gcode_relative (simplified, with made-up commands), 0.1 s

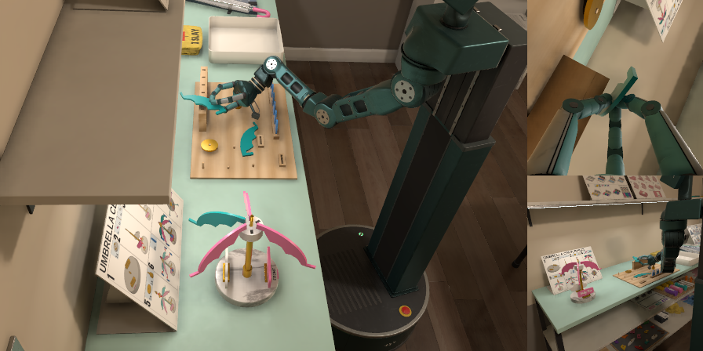R 525 -403 110, 98 21 1, -1 -1 100, 2, tips 0 -13 152, 6 3 151, -6 4 150. Base. Camera 881 903 1183, -27 -64 -72, -94 32 7

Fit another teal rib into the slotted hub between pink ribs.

G91 G1 X0.0 Y-0.1 Z10.0 A0.0 B0.0 C0.0 S2.3
